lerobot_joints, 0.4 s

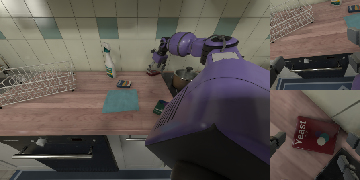R joints -41 92 61 60 -74 67 -7, 392 -823 42, 28 -17 -95, -51 -86 0, 118. L joints 80 58 2 139 -99 88 26, 504 41 248, 53 -68 -51, -80 -60 -3, 128. Torso joints 351. Camera 168 -76 380, 40 -70 -59, -87 -49 0
{"right_j1.pos": -41.4, "right_j2.pos": 92.4, "right_j3.pos": 61.2, "right_j4.pos": 59.7, "right_j5.pos": -73.7, "right_j6.pos": 67.4, "right_j7.pos": -6.6, "right_grip.pos": 92, "left_j1.pos": 79.6, "left_j2.pos": 57.8, "left_j3.pos": 2.1, "left_j4.pos": 138.9, "left_j5.pos": -99.5, "left_j6.pos": 88.0, "left_j7.pos": 26.5, "left_grip.pos": 100, "t1.pos": 350.6}

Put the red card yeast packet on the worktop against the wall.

{"right_j1.pos": -40.9, "right_j2.pos": 92.2, "right_j3.pos": 59.1, "right_j4.pos": 60.2, "right_j5.pos": -73.0, "right_j6.pos": 65.8, "right_j7.pos": -6.8, "right_grip.pos": 92, "left_j1.pos": 79.6, "left_j2.pos": 57.8, "left_j3.pos": 2.1, "left_j4.pos": 138.9, "left_j5.pos": -99.5, "left_j6.pos": 88.0, "left_j7.pos": 26.5, "left_grip.pos": 100, "t1.pos": 350.6}
